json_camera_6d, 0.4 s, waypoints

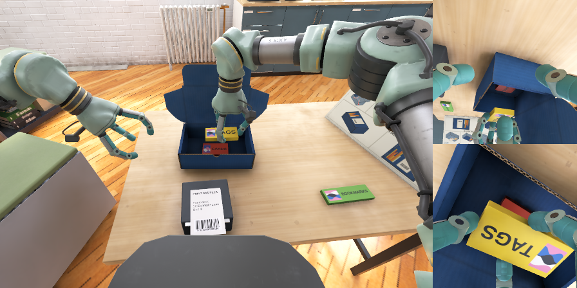R 35 -37 598, 0 72 69, -100 3 -3, 54, tips 0 -36 146, 30 17 146, -31 17 146. L -216 -9 528, 51 50 70, -70 -23 67, 68, tips 0 42 147, 37 -21 147, -36 -21 146. Base. Head 0 44. Camera 1283, 0 -71 -70
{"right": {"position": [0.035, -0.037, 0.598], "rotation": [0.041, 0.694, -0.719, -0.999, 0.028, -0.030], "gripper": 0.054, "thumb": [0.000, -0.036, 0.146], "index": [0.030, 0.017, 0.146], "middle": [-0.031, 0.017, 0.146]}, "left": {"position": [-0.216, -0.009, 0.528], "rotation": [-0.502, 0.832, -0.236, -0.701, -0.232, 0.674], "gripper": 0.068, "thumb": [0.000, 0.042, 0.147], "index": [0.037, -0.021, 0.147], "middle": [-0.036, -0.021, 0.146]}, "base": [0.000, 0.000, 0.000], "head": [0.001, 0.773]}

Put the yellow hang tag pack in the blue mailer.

{"right": {"position": [0.019, 0.000, 0.657], "rotation": [0.007, 0.699, -0.715, -1.000, 0.005, -0.006], "gripper": 0.040, "thumb": [0.000, -0.030, 0.144], "index": [0.019, 0.011, 0.143], "middle": [-0.019, 0.011, 0.143]}, "left": {"position": [-0.215, -0.009, 0.527], "rotation": [-0.503, 0.831, -0.237, -0.701, -0.233, 0.674], "gripper": 0.068, "thumb": [0.000, 0.042, 0.147], "index": [0.037, -0.021, 0.146], "middle": [-0.036, -0.020, 0.146]}, "base": [0.000, 0.000, 0.000], "head": [-0.001, 0.772]}
